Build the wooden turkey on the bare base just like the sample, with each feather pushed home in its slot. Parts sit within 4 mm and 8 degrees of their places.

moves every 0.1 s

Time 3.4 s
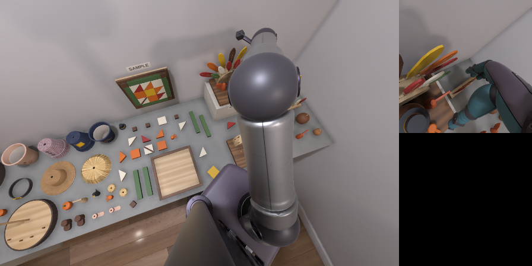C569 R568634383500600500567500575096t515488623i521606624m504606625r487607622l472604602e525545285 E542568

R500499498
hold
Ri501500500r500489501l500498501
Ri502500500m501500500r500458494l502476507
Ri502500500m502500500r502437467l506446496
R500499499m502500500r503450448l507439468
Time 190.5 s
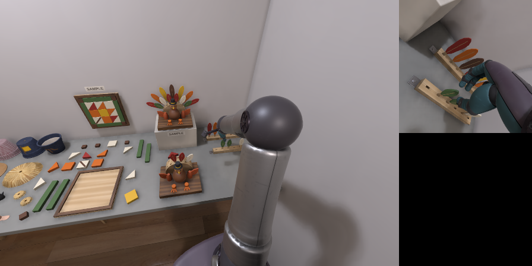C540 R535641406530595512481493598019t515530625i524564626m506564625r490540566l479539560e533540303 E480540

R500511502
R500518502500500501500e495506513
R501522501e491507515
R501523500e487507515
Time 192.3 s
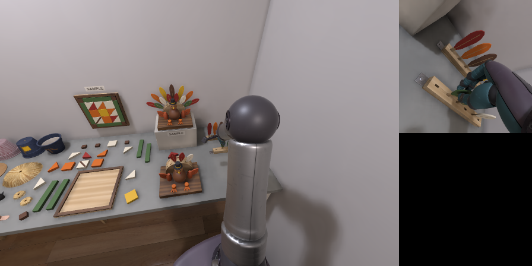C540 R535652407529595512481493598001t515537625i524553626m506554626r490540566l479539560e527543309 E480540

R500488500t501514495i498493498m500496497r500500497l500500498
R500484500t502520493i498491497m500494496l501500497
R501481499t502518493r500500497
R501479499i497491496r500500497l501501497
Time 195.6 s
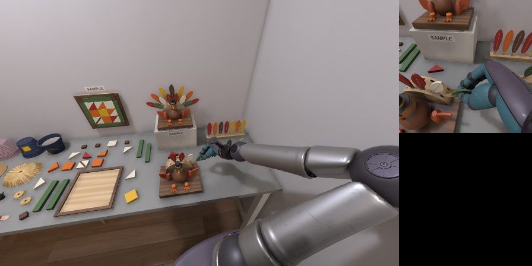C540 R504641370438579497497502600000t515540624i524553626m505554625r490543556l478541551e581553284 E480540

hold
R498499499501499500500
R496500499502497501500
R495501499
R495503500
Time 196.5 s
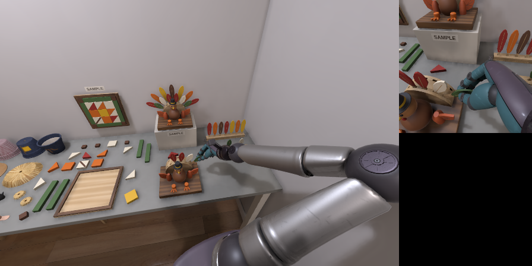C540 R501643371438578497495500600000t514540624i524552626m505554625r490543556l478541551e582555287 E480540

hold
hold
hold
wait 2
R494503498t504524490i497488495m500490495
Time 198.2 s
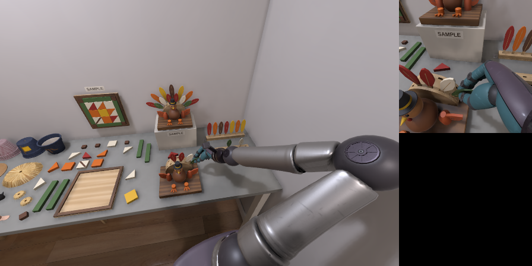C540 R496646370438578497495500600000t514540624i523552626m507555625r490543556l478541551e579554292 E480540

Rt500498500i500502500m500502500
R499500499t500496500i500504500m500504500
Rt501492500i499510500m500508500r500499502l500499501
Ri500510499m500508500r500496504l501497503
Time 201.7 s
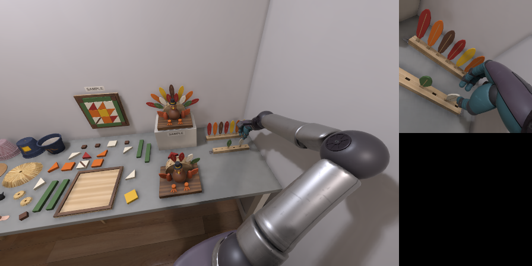C540 R563642411499600507483493598018t515530625i523564626m506563625r490540566l479539560e579558300 E480540

R499499499
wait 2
R500505498
R500511496
R500518496
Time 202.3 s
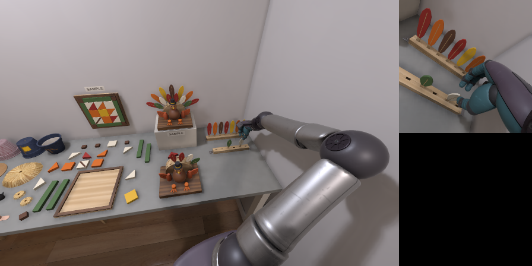C540 R563642411499600507483493598018t515530625i523564626m506563625r490540566l479539560e579558300 E480540

R500521497
R499522498
R500520499
R499514499
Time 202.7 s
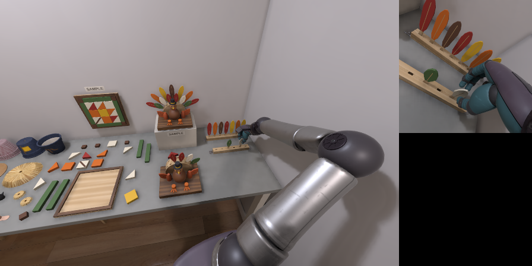C540 R563650411499600507483493598018t515530625i523564626m506563625r490540566l479539560e580560302 E480540

hold
hold
hold
hold
Rt500505500i500494500m500496500
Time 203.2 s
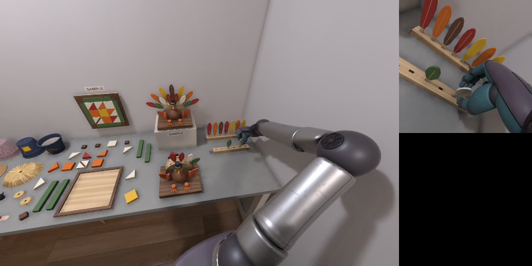C540 R563652411499600507483493598018t515530625i523564626m506563625r490540566l479539560e580560303 E480540

hold
R500499499t500505500i500494500m500495500
Rt500505500i500494500m500495500
Rt500505500i500494500m500495500
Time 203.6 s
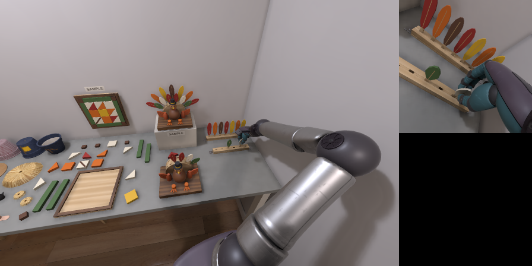C540 R563652411499600507483493598004t515537625i524556626m506557625r490540566l479539560e580560303 E480540

Rt500505500i500494499m500495500
Rt500502500i500498499m500495500
Rt500503499i500497499m500499500
Rt501510497i499494498m500498498r500500499l500500499
Rt502516494i498491497m500495496r500500497l500500497
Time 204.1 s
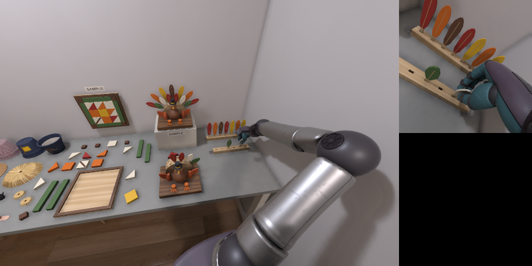C540 R563652411499600507483493598001t515538625i524554626m506554626r490540566l479539560e580560303 E480540

Rt502519493i497490496m499493496
Rt502517493r500500497l501500497
R500496499r500500497l501501497
R500492499
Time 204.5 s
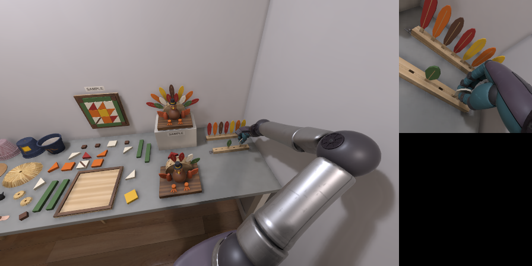C540 R563652411499600507483493598000t515540624i524553626m506554625r491540561l479540555e580560303 E480540

R500487499i498490496r500500497l500500498
R500483499r500500497l500500498e502498493
R500481499e502497492
R500479499e501496492
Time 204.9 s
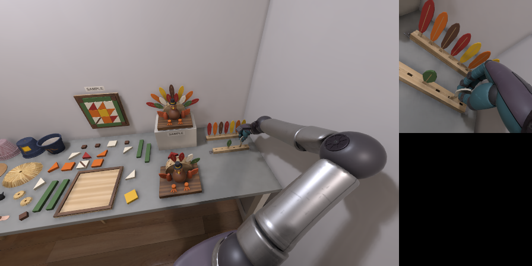C540 R564647411499600507483493598000t515540624i524553626m506554625r491540558l479540553e580559301 E480540

R499481499r499501498l500501498e499496494
Re499497496
hold
Rr500502499l500501499
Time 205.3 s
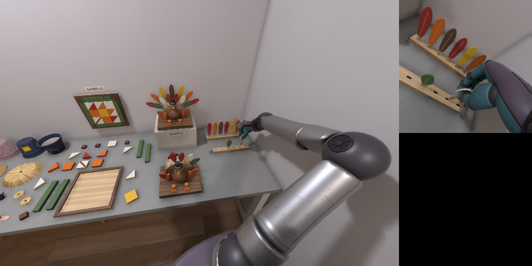C540 R563643411499600507483493598000t515540624i524553626m506554625r490542556l478541551e580558300 E480540

hold
hold
R492491497500500499500
R484482494501501497500
R472467490501501495500
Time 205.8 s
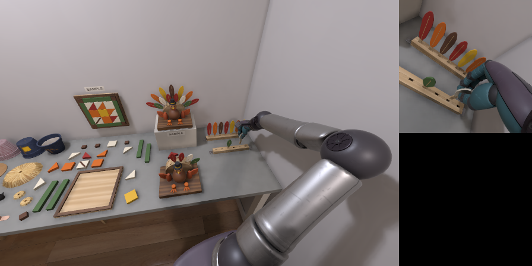C540 R562641410500600507483493598000t515540624i524553626m506554625r490542556l478542551e578556299 E480540

R463457487501501492500
R456450485501501491500
R453447485501501490500
R452446484501501491500
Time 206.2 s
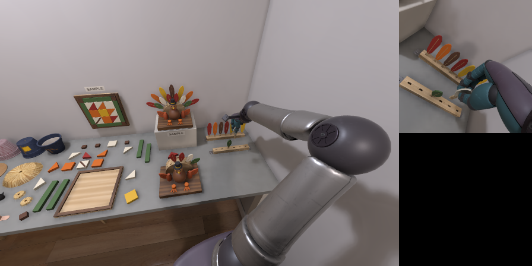C540 R548625406511599508484493598000t515540624i524553626m506554625r490542556l478542551e563544294 E480540

R451447484501501491500
R447453483501502490500
R442462482501502490500
R437475480501502490500e461489485
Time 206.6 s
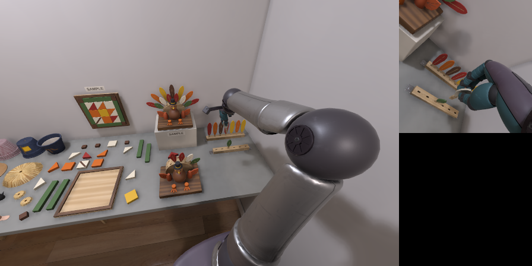C540 R531610401521597509485494599000t515540624i524553626m506554625r490542556l478542551e546537286 E480540

R434487478501501490500
R432495478501501490500
R431499477501501490500
R431501478501501490500
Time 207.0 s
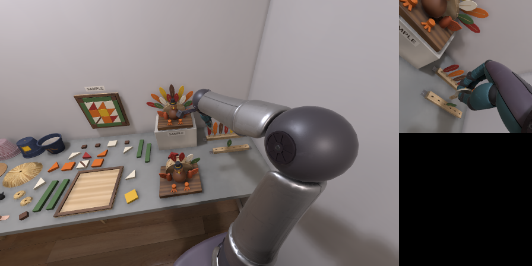C540 R510608394532594510486495599000t515540624i524553626m506554625r490542556l478542551e537535284 E480540

R430502478501501491500
R431506478501501491500e488506530
R431508478502501491500e485509537
R431512478502501490500e480513543
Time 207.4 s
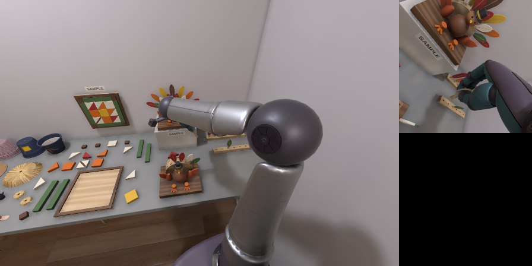C540 R489609385541591510486495599000t515540624i524553626m506554625r490542556l478542551e530535290 E480540

R432515477502501490500i497489496e472516546
R433517476501501491500
R437520473501501492500
R445525466501501494500
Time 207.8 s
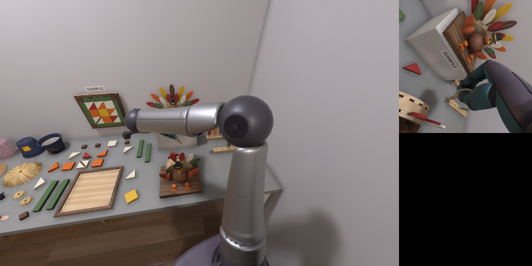C540 R465615377551585511487495599000t515539624i524552626m506554625r490542556l478542551e521540303 E480540

R453531458
R462534454e470513515
R469535456
R483533468
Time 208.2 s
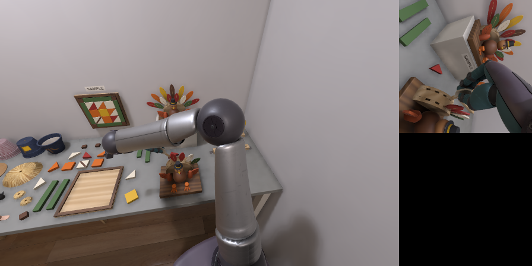C540 R453625363553584512487494599000t515539624i524552626m506554625r490542556l478542551e511545309 E480540

R495528481
R503519491
hold
hold
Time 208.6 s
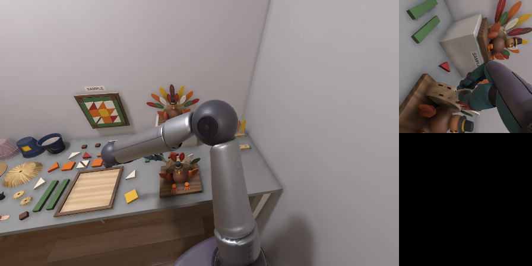C540 R452632360553584512487494599000t515539624i524552626m506554625r490542556l478542551e508546311 E480540

hold
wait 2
Rt504517494m500492496
R502499500
R503499501
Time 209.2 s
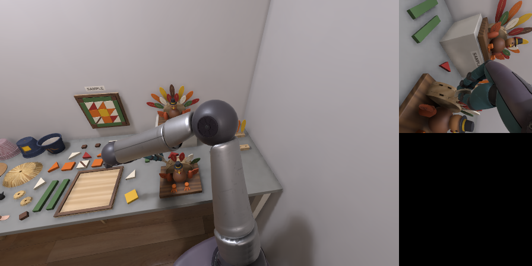C540 R452632360553584511487494599000t515539624i525552626m506554625r490542556l478542551e508546311 E480540

hold
hold
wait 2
R501500499502501501500
R502501498503502501500
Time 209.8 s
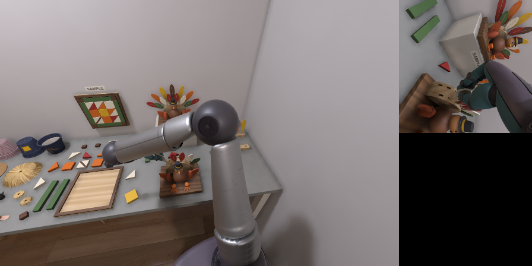C540 R453632360553584511487494599000t515539624i525552626m506554625r490542556l478542551e508546311 E480540

R503502499503502501500
R505502501
R506503502
R507504503
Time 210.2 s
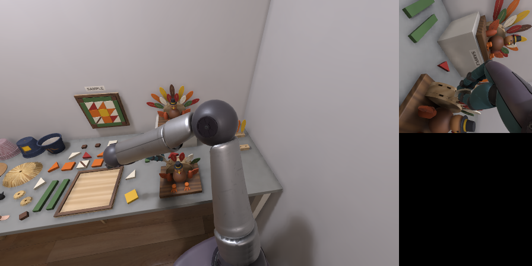C540 R454633361552584513489492599000t515539624i525552626m506554625r490542556l478542551e508546310 E480540

R507506501
R507507500
R506507499
R506506500500501500500
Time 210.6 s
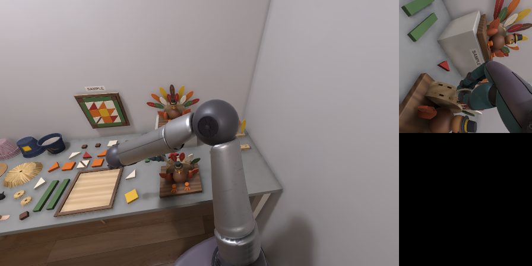C540 R455634361552584513489491599000t515539624i525552626m506554625r490542556l478542551e508546311 E480540

hold
R504503500
hold
hold
R505505500t505525489i495486493m499490495
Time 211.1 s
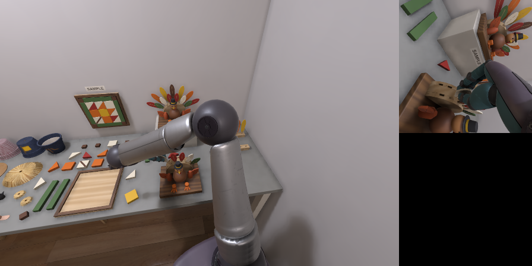C540 R455635361552584513490491599000t515539624i524552626m506554625r490542556l478542551e508546311 E480540

R507508500t505527488i495485493m499489494
R508510500
R509511501t506527488i500485494
R510512501
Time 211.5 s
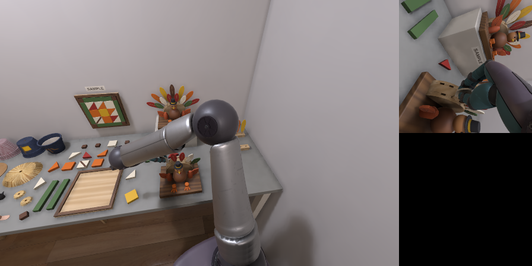C540 R456637361552584513490491599000t516540624i524553626m506554624r490542556l478542551e508546311 E480540

R510512501i498484493
R508509500t504527488i494484492
hold
Rt505526488i499484493
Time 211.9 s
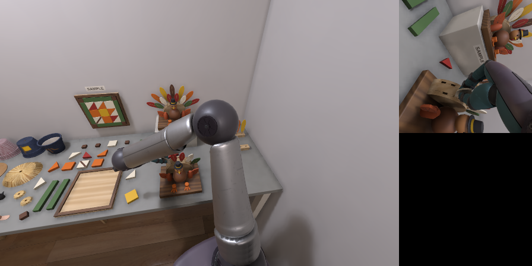C540 R458638362552584513490491599000t515540624i519553626m506554624r490542556l478542551e508547312 E480540

hold
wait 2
R502501499t501514495i497492497m500494498
R501500499t499500500i499500500m500499500
Rt500498500i500502500m500502500
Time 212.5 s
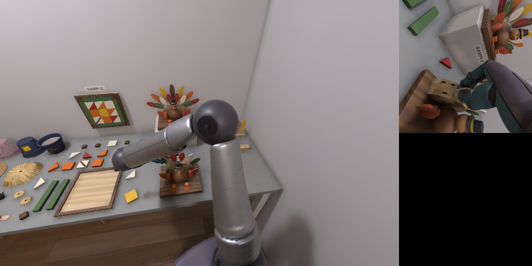C540 R458639362552584513490491599000t516539624i524553626m506554625r490542556l478542551e508547311 E480540

Rt500496499i500505500m500504499
Rt500493500i500511501m500508500r500499502l500499501
Rt500493500i499509500m500508501r500497503l501497503
Rt499496500i499504499m500504501r500498506l501498505
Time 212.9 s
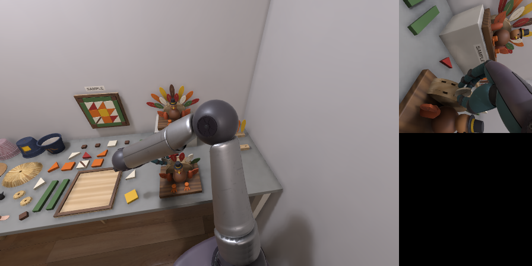C540 R458639361552584513490491599015t516533624i524563627m506562625r490541558l478540552e508547311 E480540

Rr500499504
Rr500500503l500500502
R500498500r500500502l500500503
R496492499r500500502e501500501
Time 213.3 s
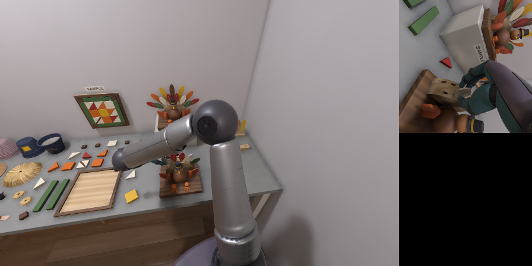C540 R458639361552584513490491599016t515532624i524563625m506563625r490540562l479539556e508547311 E480540

R493483498t500498500i500501500m500501500r500500502l500500503e502499499
R495472501500499502500r500500502
R504463505500499503500r500500502
R522459513499499506500
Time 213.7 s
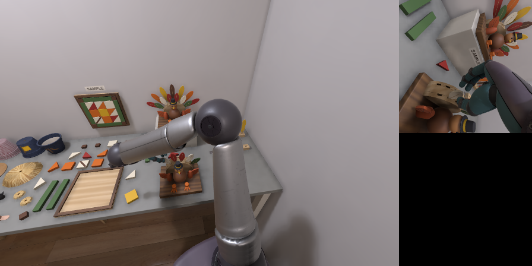C540 R456632362551585513489491599019t515530624i524564625m506563625r490540565l478539559e510545309 E480540

R539459520498499508500
R553463526498499510500
R560467528498498510500
R564474529498498510500e534482449
